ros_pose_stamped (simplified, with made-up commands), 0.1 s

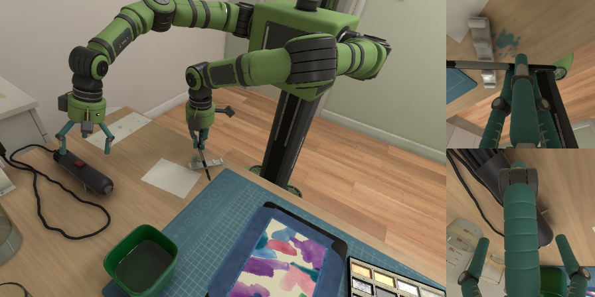R 684 -212 91, 31 0 -95, -94 -17 -31, 102. L 404 -60 49, 0 0 -100, 3 -100 0, 13. Camera 801 376 544, -58 -49 -65, -69 71 8
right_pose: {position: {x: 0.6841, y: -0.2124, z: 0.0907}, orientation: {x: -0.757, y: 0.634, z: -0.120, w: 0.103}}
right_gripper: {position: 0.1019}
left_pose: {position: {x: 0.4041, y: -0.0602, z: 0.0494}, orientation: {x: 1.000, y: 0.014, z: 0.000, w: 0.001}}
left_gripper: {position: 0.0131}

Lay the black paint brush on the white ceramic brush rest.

right_pose: {position: {x: 0.6840, y: -0.2124, z: 0.0906}, orientation: {x: -0.757, y: 0.634, z: -0.120, w: 0.103}}
left_pose: {position: {x: 0.4041, y: -0.0602, z: 0.0423}, orientation: {x: 1.000, y: 0.014, z: 0.000, w: 0.000}}
left_gripper: {position: 0.0004}
